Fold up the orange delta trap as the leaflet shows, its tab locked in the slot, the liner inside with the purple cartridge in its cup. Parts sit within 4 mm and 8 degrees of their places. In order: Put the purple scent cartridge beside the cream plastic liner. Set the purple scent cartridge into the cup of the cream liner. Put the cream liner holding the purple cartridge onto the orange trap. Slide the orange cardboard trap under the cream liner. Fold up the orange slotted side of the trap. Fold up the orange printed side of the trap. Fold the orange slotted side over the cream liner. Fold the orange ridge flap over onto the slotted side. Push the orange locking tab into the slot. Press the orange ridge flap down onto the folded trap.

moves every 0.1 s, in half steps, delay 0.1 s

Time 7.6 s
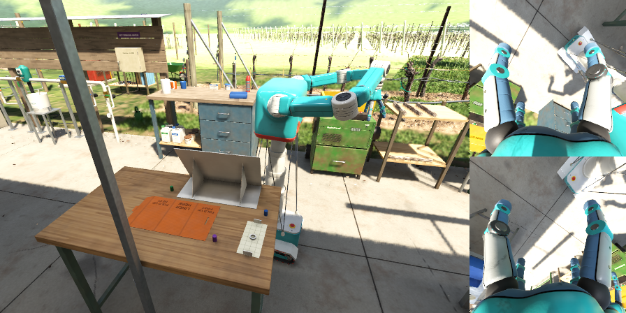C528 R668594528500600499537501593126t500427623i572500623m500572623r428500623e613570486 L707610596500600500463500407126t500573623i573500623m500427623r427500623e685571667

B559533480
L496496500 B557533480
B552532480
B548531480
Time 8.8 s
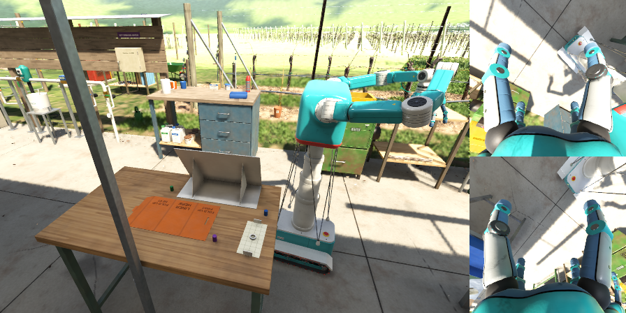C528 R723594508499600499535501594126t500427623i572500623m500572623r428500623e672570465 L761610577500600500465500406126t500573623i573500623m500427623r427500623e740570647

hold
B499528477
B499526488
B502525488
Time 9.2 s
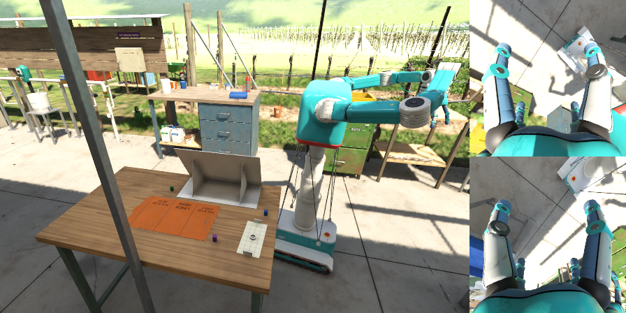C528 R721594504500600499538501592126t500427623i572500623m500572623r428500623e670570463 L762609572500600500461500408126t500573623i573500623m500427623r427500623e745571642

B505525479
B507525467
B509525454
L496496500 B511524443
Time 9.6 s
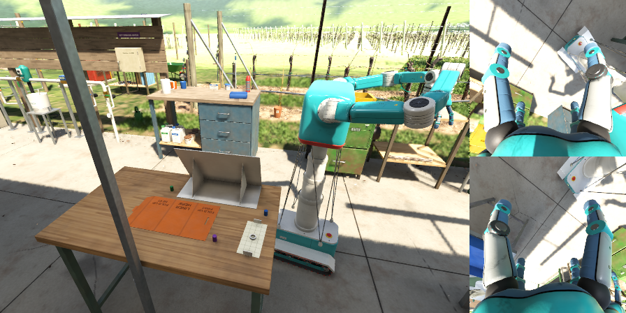C528 R725594502500600499539501592126t500427623i572500623m500572623r428500623e672570462 L766610569500600500460500408126t500573623i573500623m500427623r427500623e749571640

B514522437
R499498498 L499498498 B516520433
B517518428
R497498499 L499498498 B520516422
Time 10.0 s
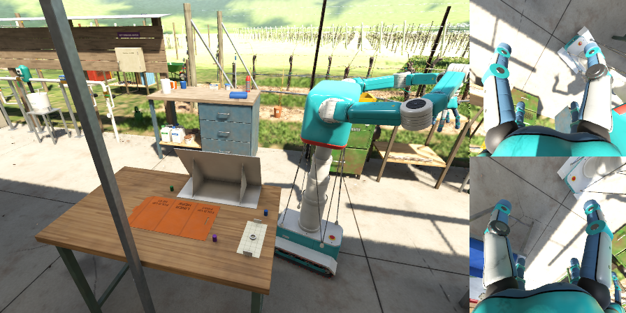C528 R722594491500600499549501587126t500427623i572500623m500572623r428500623e667570457 L770609553500600500451500413126t500573623i573500623m500427623r427500623e760571627

R497498499 B522513419
B524510415
B526508411
L499498498 B528504408
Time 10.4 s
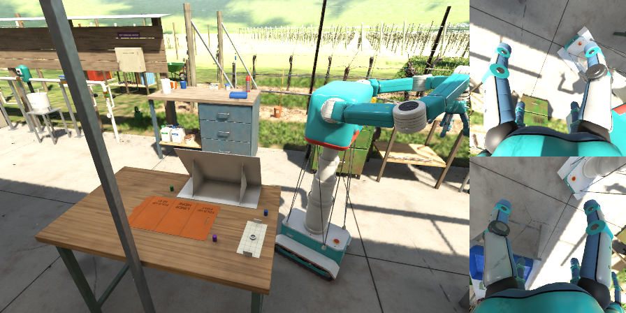C528 R716594475500600499562501578126t500427623i572500623m500572623r428500623e657570450 L774609529500600500437500422126t500573623i573500623m500427623r427500623e775571603

B529501406
R497498497 B532498407
B534494413
R500498500 B537491417
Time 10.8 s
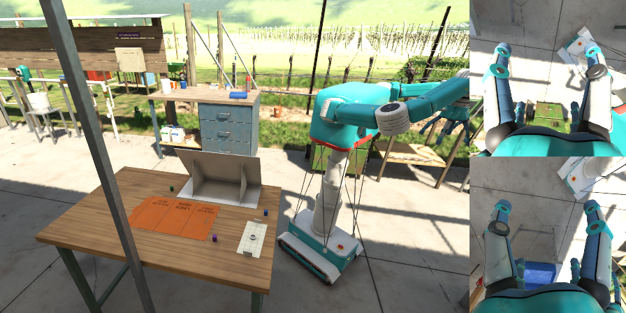C528 R701594455499600500580501561126t500427623i572500623m500572623r428500623e639570445 L770609493500600500420500440126t500573623i573500623m500427623r427500623e789571567

B539488426
B540486436
B541483443
B541481443
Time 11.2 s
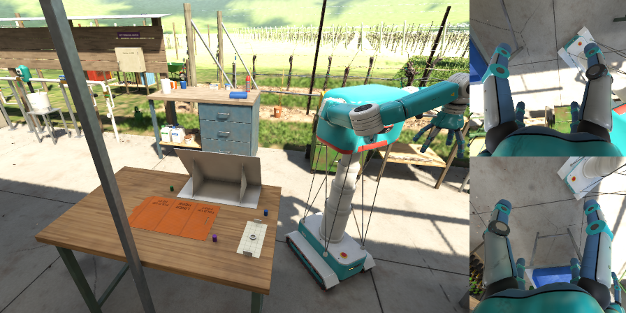C528 R679594435499600500593501536126t500427623i572500623m500572623r428500623e615570444 L756609452500600500407500464126t500573623i573500623m500427623r427500623e795571518

B542478440
B543476437
B542474436
B542471437
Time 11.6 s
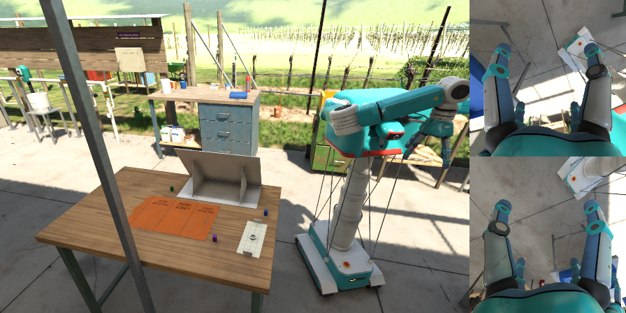C528 R657594420499600500599501512126t500427623i572500623m500572623r428500623e598570444 L736609418500600500401500488126t500573623i573500623m500427623r427500623e789571472

B542469438
B542466438
L498498501 B542464437
B541461438
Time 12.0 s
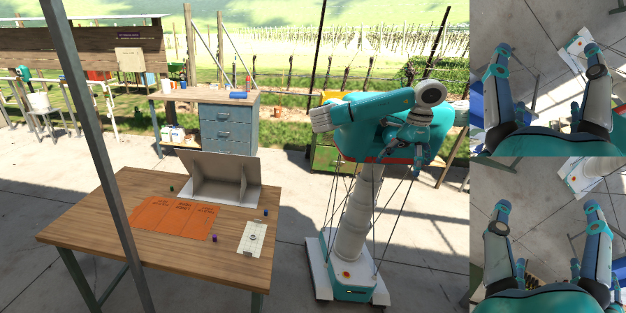C528 R631594410499600500599501487126t500427623i572500623m500572623r428500623e580570448 L707609388500600500401500514126t500573623i573500623m500427623r427500623e772571427

B540458440
R498498501 B539456442
B538453444
B538450445
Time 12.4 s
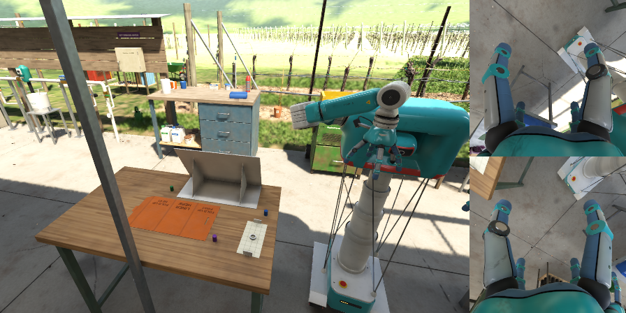C528 R604594406499600500593501463126t500427623i572500623m500572623r428500623e564570456 L672609366500600500407500538126t500573623i573500623m500427623r427500623e745571388

B537448448
B537446451
B539443453
B540442456
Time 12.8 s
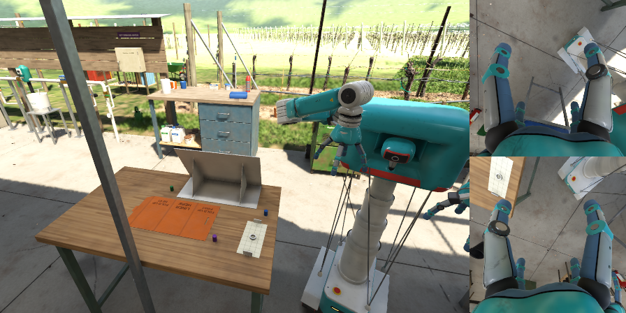C528 R581594410499600500582501443126t500427623i572500623m500572623r428500623e552570468 L638609356500600500418500558126t500573623i573500623m500427623r427500623e713571360

B539440457
B538439460
B536437465
B534436469
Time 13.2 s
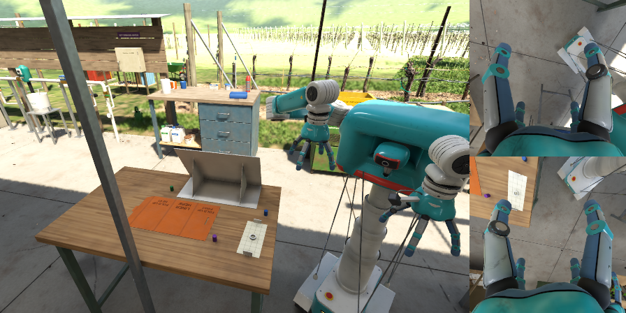C528 R560594416500600501570501428126t500427623i572500623m500572623r428500623e543570478 L606609352500600500431500572126t500573623i573500623m500427623r427500623e680571341

B532434473
B529433477
B526432481
B523430485
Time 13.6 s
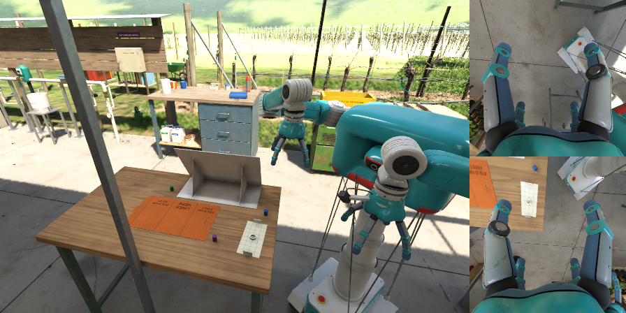C528 R544594422500600501558501419126t500427623i572500623m500572623r428500623e537570487 L580610352500600500442500582126t500573623i573500623m500427623r427500623e651571330

B521429489
R503496501 B518428494
B515427498
L505496502 B512426503
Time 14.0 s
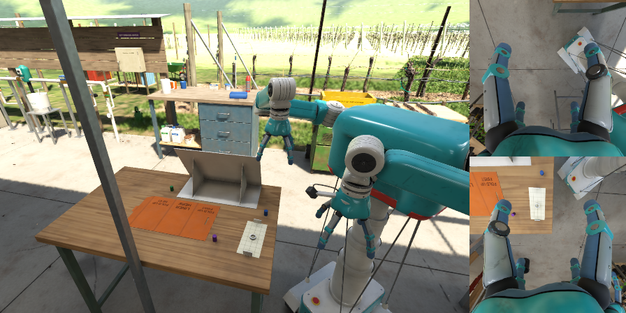C528 R535594427500600501550501414126t500427623i572500623m500572623r428500623e534570493 L564610354500600500450500587126t500573623i573500623m500427623r427500623e631570325

B510425508
B507425513
hold
hold
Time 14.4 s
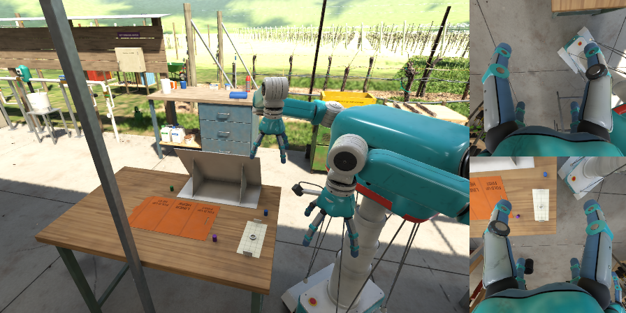C528 R531594429500600501547501412126t500427623i572500623m500572623r428500623e532570495 L557610355500600500453500588126t500573623i573500623m500427623r427500623e622570323

hold
hold
hold
L496498506
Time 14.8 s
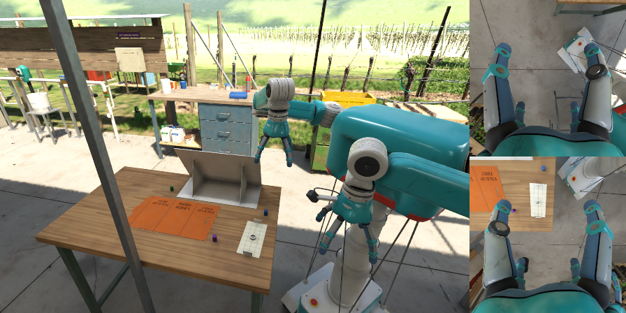C528 R533593425500600501551501414126t500427623i572500623m500572623r428500623e530570489 L563609352499600500450499586126t500573623i573500623m500427623r427500623e630571323

hold
hold
hold
hold
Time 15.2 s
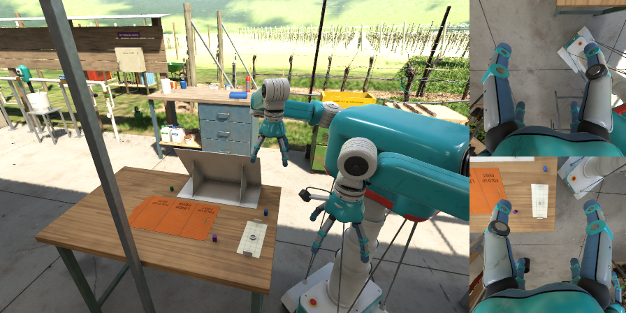C528 R532594421500600501554501416126t500427623i572500623m500572623r428500623e529570490 L564610349500600500447500585126t500573623i573500623m500427623r427500623e627571323

R500498504 L500496504 B500500500
L496498502 B506500498
R499500494 B512500490
B515499479
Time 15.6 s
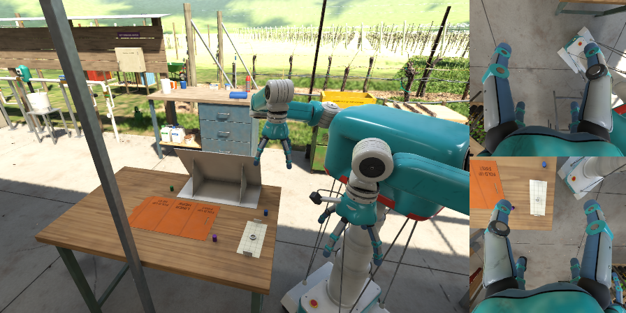C528 R532594421499600501553501415126t500427623i572500623m500572623r428500623e528570486 L564609349499600500448499585126t500573623i573500623m500427623r427500623e633570323

B509498505
hold
B502499502
B503499496
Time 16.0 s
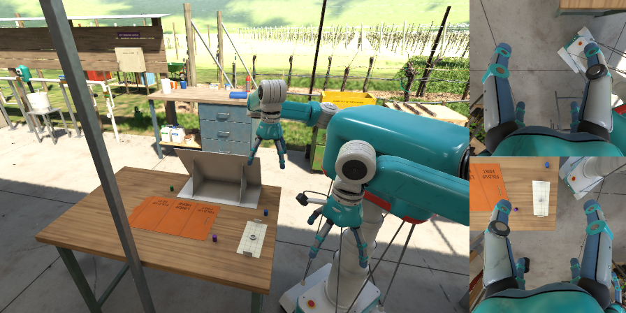C528 R529594421500600501552501415126t500427623i572500623m500572623r428500623e526570488 L560610348500600500448500586126t500573623i573500623m500427623r427500623e625571321

R491502504 B503499494
B504499493
B505499493
B506498495
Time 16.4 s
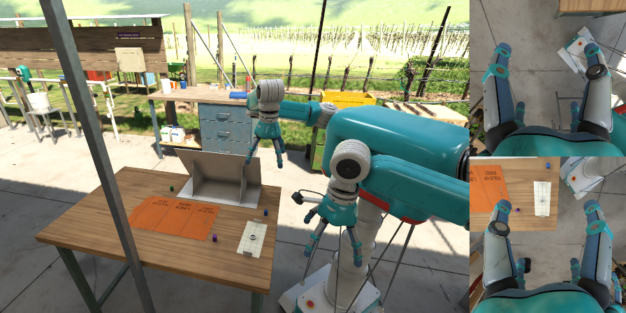C528 R527594422500600501551501414126t500427623i572500623m500572623r428500623e525570489 L556610349500600500450500587126t500573623i573500623m500427623r427500623e622571321

B506498494
B507498494
B508497493
B509497493
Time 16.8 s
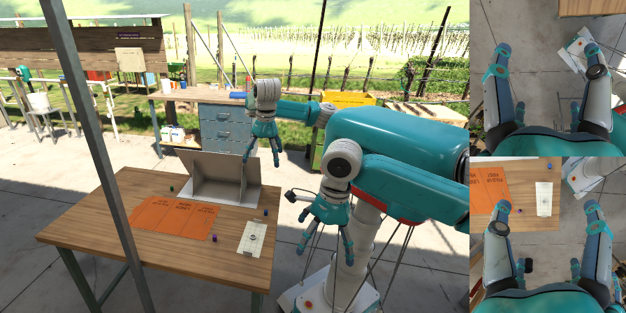C528 R524594423500600501548501412126t500427623i572500623m500572623r428500623e524570490 L551609349500600500452500588126t500573623i573500623m500427623r427500623e617570319

B509496495
B509496494
B509496493
B510495492
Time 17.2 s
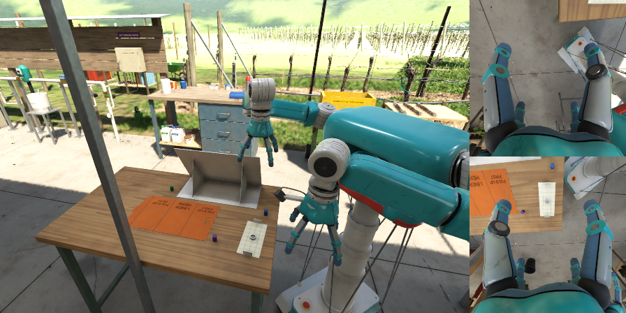C528 R520594424500600501546501411126t500427623i572500623m500572623r428500623e522570491 L545609350500600500455500589126t500573623i573500623m500427623r427500623e611570318

B510495493
B510494495
B511494494
B511493495
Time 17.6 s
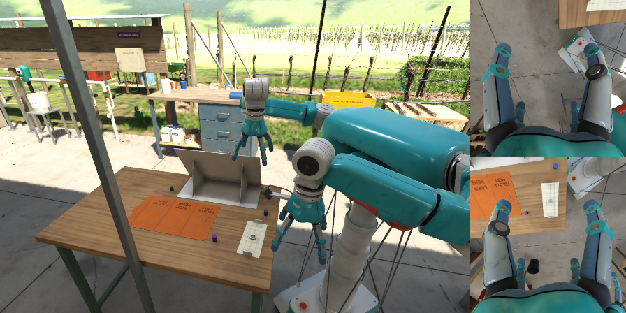C528 R516594427500600501542501409126t500427623i572500623m500572623r428500623e520570493 L538609351500600500458500591126t500573623i573500623m500427623r427500623e602570317

B510492498
B510492497
B510491498
B509491499
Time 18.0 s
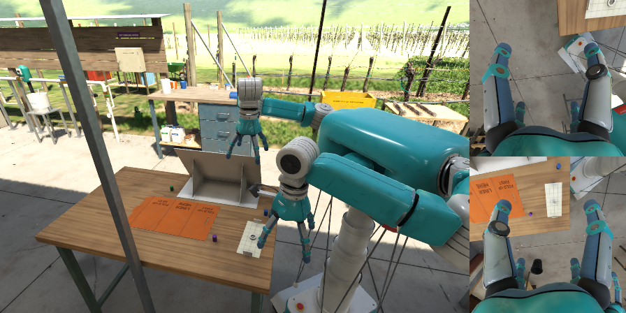C528 R511594429500600501539501408126t500427623i572500623m500572623r428500623e518570495 L531609352500600500461500592126t500573623i573500623m500427623r427500623e593570316

B509491499
B508490499
B507490500
B507490499
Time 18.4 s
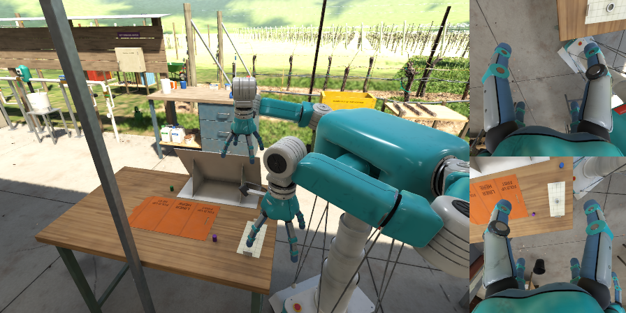C528 R507594430500600501537501407126t500427623i572500623m500572623r428500623e516570496 L525609353500600500464500593126t500573623i573500623m500427623r427500623e586570315

B506489499
B505489500
B505489499
B504489499
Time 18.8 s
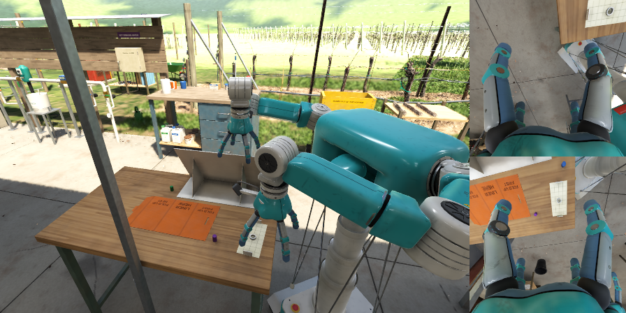C528 R504594430500600501535501406126t500427623i572500623m500572623r428500623e514570496 L521609353500600500465500594126t500573623i573500623m500427623r427500623e581570314

B503488500
B502488499
hold
B500488500
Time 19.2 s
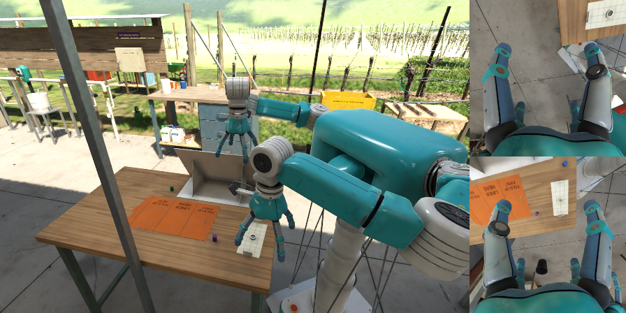C528 R503594430500600501535501406126t500427623i572500623m500572623r428500623e513570496 L519609353500600500466500594126t500573623i573500623m500427623r427500623e578570314

hold
hold
hold
hold
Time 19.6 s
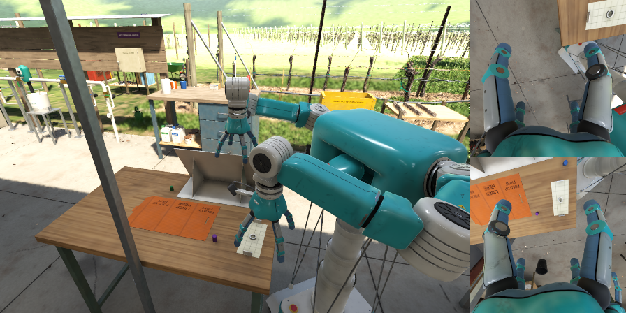C528 R502594430500600501535501406126t500427623i572500623m500572623r428500623e512570496 L518609353500600500466500594126t500573623i573500623m500427623r427500623e578570313

B500500500
hold
hold
hold
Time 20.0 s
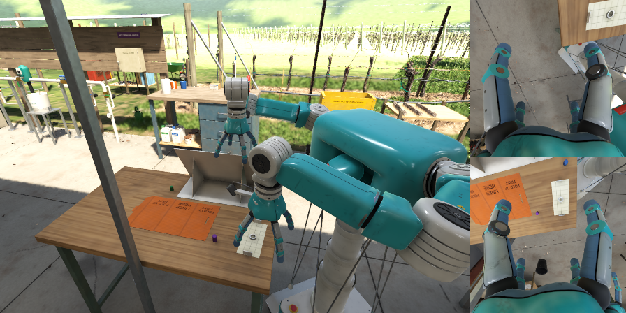C528 R502594430500600501535501406126t500427623i572500623m500572623r428500623e512570496 L518610353500600500466500594126t500573623i573500623m500427623r427500623e578571313

hold
hold
hold
hold
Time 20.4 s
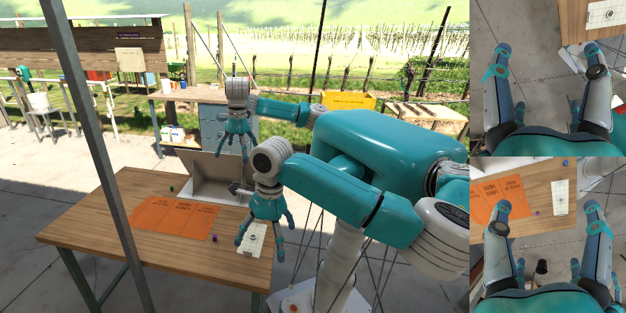C528 R502594430500600501535501406126t500427623i572500623m500572623r428500623e512570496 L518609353500600500466500594126t500573623i573500623m500427623r427500623e578571313

hold
hold
hold
hold
hold
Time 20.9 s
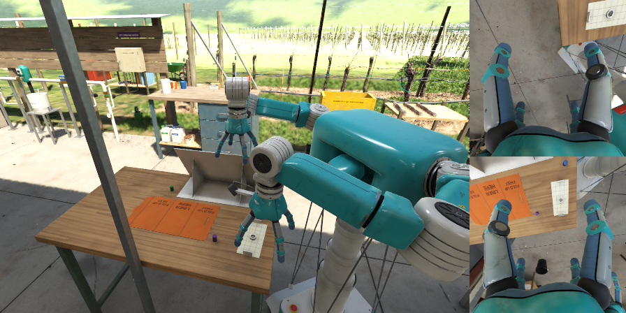C528 R502594430500600501535501406126t500427623i572500623m500572623r428500623e512570496 L518609353500600500466500594126t500573623i573500623m500427623r427500623e578571313

hold
hold
Re502492504
Re506472508
Re512454517
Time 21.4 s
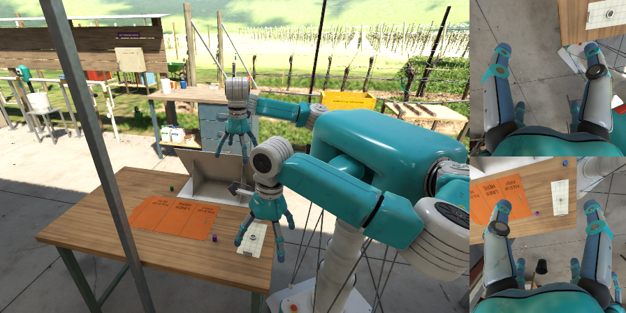C528 R502594430500600501535501406126t500427623i572500623m500572623r428500623e512569496 L518609353500600500466500594126t500573623i573500623m500427623r427500623e578570313

Re514450518
Re517448514
Re518448512
Re519450509
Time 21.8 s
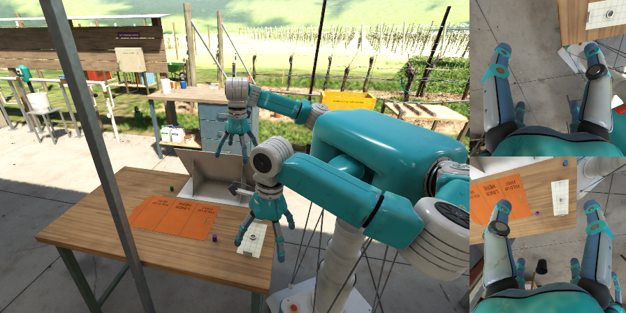C528 R502594430500600501535501406126t500427623i572500623m500572623r428500623e515559499 L519609353500600500466500594126t500573623i573500623m500427623r427500623e578571313

Re522450506
R504498500e522454501
R504496498e523454499
R502496499e517466499
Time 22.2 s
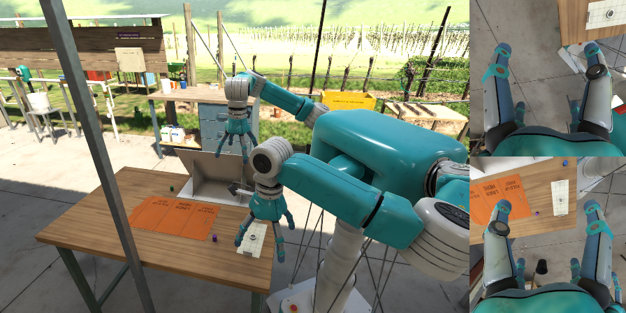C528 R502594430500600501535501406126t500427623i572500623m500572623r428500623e520548500 L519610353500600500466500594126t500573623i573500623m500427623r427500623e578571313

Re509484501
hold
hold
hold
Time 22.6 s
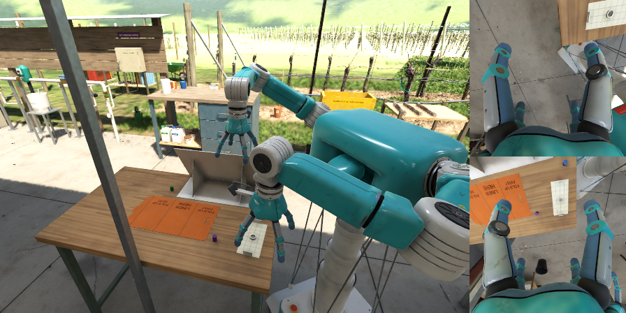C528 R502594430500600501535501406126t500427623i572500623m500572623r428500623e522543500 L519609353500600500466500594126t500573623i573500623m500427623r427500623e578571313

R495524498500494500500t500502500i499500500m500499500r501500500 L504520515500492500500t500498500i498500500m500502500r502500500
R487556495500486500500t500510500i490500500m500490500r510500500 L508548534500484500500t500490500i490500500m500510500r510500500
R476582491500478500500t500512500i488500500m500488500r512500500 L510572548500476500500t500488500i488500500m500512500r512500500
R471594488498476501500t500511500i489500500m500489500r511500500e476550489 L511582556500470500500t500489500i489500500m500511500r511500500
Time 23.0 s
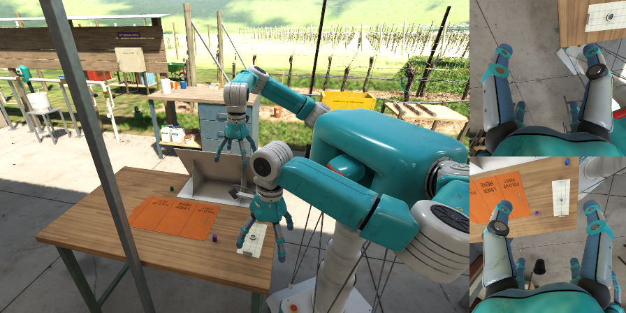C528 R501600429500600501539501408126t500431624i570500624m500570624r430500624e520547500 L519615356500600500460500592126t500570623i570500624m500430624r430500624e577573314

R473602488498474501500t500508499i490500499m500490499r510500499e478550483 L514588559500470500500t500492500i489500500m500511500r511500500
R473602488500474500500t500506500i489500500m500489500r511500500e479554481 L514588559500470500500t500494500i489500500m500511500r511500500
R471602488500474500500t500505500i489500500m500489500r511500500e480558478 L513588560500468500500t500495500i489500500m500511500r511500500
R471600488498474501500t500505500i488500500m500488500r512500500e482560477 L513588560500470500500t500495500i489500500m500511500r511500500
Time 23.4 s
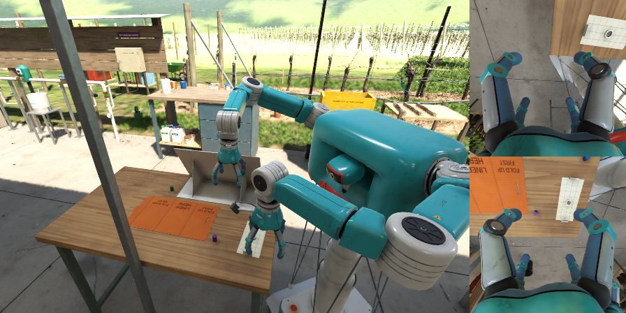C528 R495622427500600501556500417099t500443623i555500623m500555623r445500623e515558496 L522634369500600500441500581099t500557624i555500624m500445624r445500624e573583317

R472602490498474501500t500506500i489500500m500489500r511500500e483564477 L513590560500470500500t500494500i489500500m500511500r511500500
R474600489501474502500t500507500i489500500m500489500r511500500e488562472 L513582555501470502500t500493500i489500500m500511500r511500500
R473602488501474502500t500508500i488500500m500488500r512500500e492566471 L511568545501476502500t500492500i488500500m500512500r512500500
R472602486498474501500t500509500i488500500m500488500r512500500e495570467 L510548533500484500500t500491500i488500500m500512500r512500500e497522514
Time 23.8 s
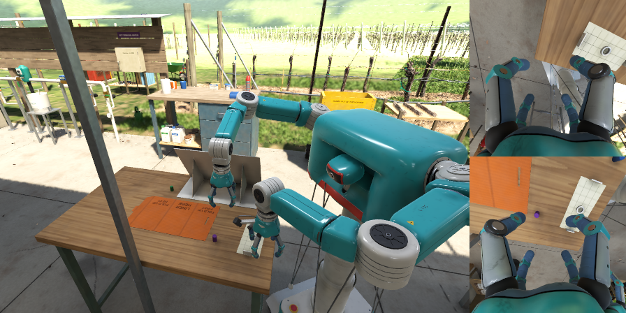C528 R488645424500600500572500430079t500450623i543500623m500543623r457500623e512571490 L524653381500600500424500565080t500550624i543500624m500457624r457500624e569593325

R471602488498474501500t500509500i488500500m500488500r512500500 L505522517500490500500t500491500i495500500m500505500r505500500e497516512
R472598490500476500500t500512500i494500500m500494500r506500500 Lt500489500i494500500m500506500r506500500
R479578492500480500500t500512500i494500500m500494500r506500500 L503498501t500488500
R486552493499486503500t500512500 Lt500493499i487500497m500513497r513500497
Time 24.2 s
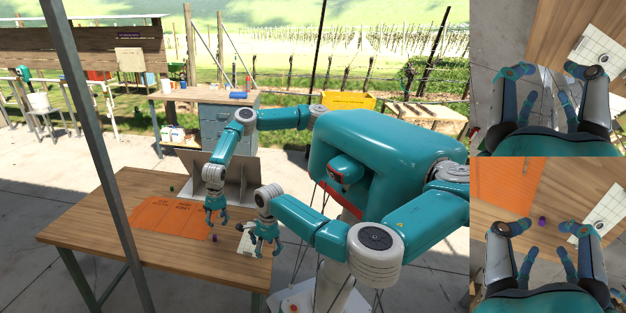C528 R482668421501600500584499445056t500461623i530500624m500530624r470500624e512587483 L525660386500600500419500558059t500539624i533500624m500467624r467500624e568598328

R492526497499492503500t500506498i488500496m500488496r512500496 Li498500500m500502500r502500500
Rt500503500i499500500m500499500r501500500 Lt500498500
Rt500506498i491500497m500491497r509500497 Lt500498500i504500501m500496501r496500501
R503496501t500513495i485500493m500485493r515500493
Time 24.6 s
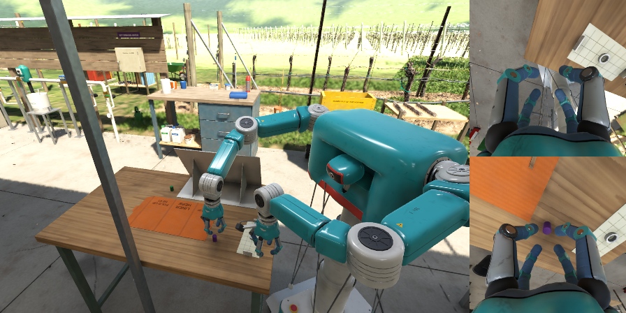C528 R480675420500600500587499451038t500472622i523500622m500523622r477500622e513593479 L525660386500600500419500559046t500532623i527500623m500473623r472500623e568598328

Rt500501501i503500501m500503501r497500501
hold
R503494501 L502496499
Rt500497501 L502494499
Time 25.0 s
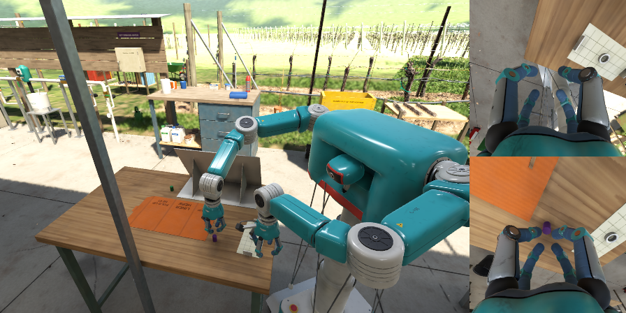C528 R480675420500600500587500451031t500476622i520500621m500520621r480500621e512593480 L525660386500600500419500559047t500530623i530500623m500470623r470500623e568598328

R502494499
hold
Ri501500500m500501500r499500500
hold
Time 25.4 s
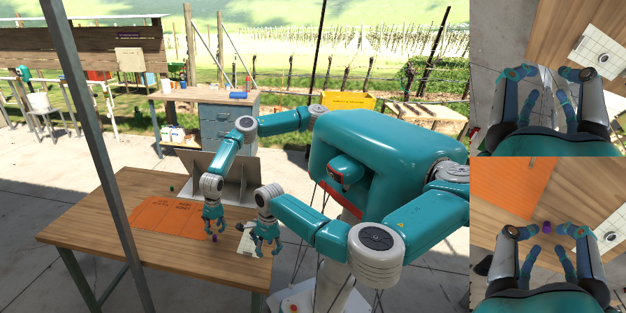C528 R480675420500600500587500451039t500473623i526500623m500526623r474500623e512593480 L525660385500600500419500559047t500530623i530500623m500470623r470500623e568598327

R503506501
R500520500
R498530501
R500532500
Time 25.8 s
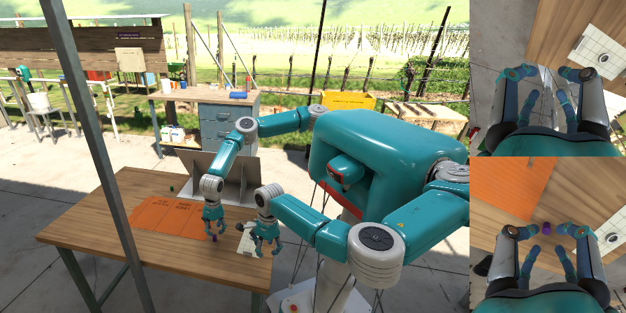C528 R480677420500600500587500451040t500473623i526500623m500526623r474500623e513594479 L525660385500600500419500559047t500530623i530500623m500470623r470500623e568598327

R500530500
R500526500
R503518501
hold
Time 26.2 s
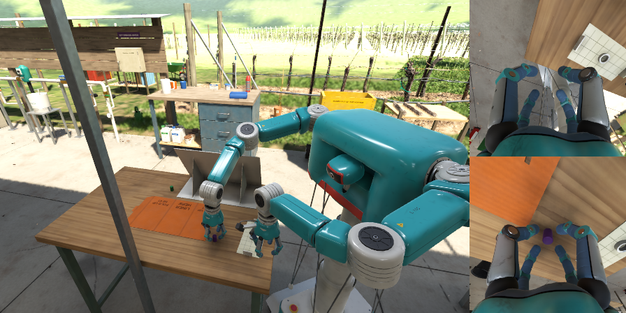C528 R479684420500600500587499451040t500473623i526500623m500526623r474500623e514600477 L525660385500600500419500559047t500530623i530500623m500470623r470500623e568598327

hold
Rt500505500i496500500m500496500r504500500
Rt500513500i488500500m500488500r512500500
Rr512500500
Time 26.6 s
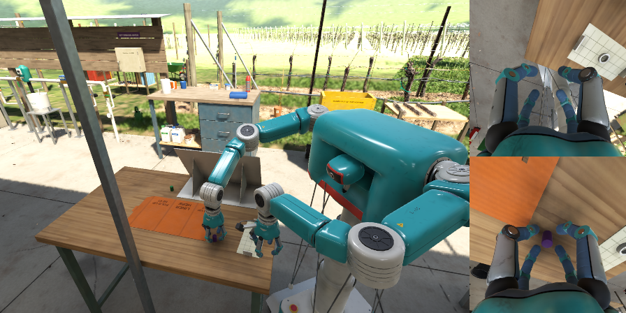C528 R480685420500600500587500451039t500474623i526500623m500526623r474500623e514600477 L525660385500600500419500559047t500530623i530500623m500470623r470500623e568598327

Rt500512500i488500500m500488500r512500500
Rt500506500i494500500m500494500r506500500
Rt500502500i494500500r506500500
Rt500505497i495500497m500493496r506500496
